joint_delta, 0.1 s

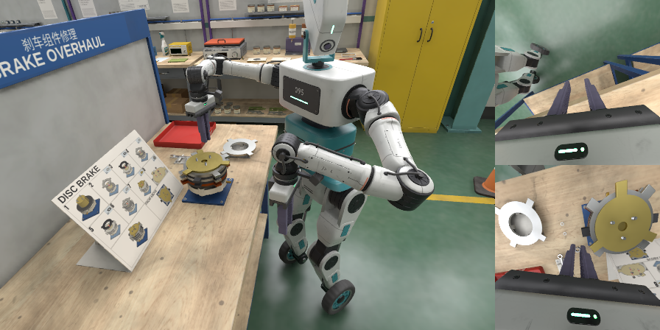R joints 101 51 -89 107 -81 97 -63, 439 -235 178, 0 0 -100, 87 49 0, 12. L joints 61 57 -54 113 79 -107 -6, 417 287 102, -1 1 -100, 82 57 0, 36. Torso joints 395. Base. Camera 792 773 707, -40 -74 -54, -86 50 -6

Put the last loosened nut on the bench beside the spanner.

R498554487523491491667488 L619414376438524532423500 B500500500
